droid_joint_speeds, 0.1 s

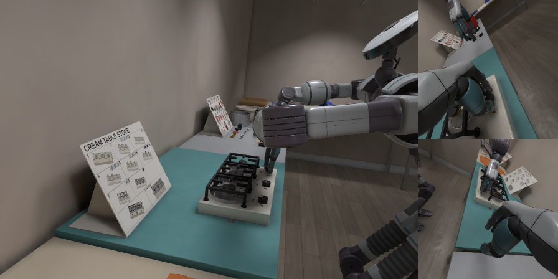R joints 100 94 -80 117 118 -59 -58, 513 -441 143, 0 -1 -100, 34 94 -1, 41, tips 21 27 153, 30 89 155, 6 89 154. L joints 112 36 -100 124 71 -46 10, 517 -86 74, 2 2 -100, -13 99 2, 23, tips 21 -35 153, 30 -79 155, 6 -79 154. Torso joints 423. Base. Camera 480 1356 532, 22 -95 -24, -97 -24 8

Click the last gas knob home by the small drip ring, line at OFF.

[0.00, 0.00, 0.00, -0.01, 0.00, 0.00, 0.00, 0.65, 0.000, 0.000, 0.000, 0.000, 0.000, 0.000, 0.000, 0.000, 0.000, 0.01, -0.01, 0.01, 0.00, 0.02, -0.01, 0.00, 0.93, -0.001, 0.020, 0.006, 0.000, 0.000, 0.000, 0.000, 0.000, 0.000, 0.000, 0.000, 0.000, 0.00]
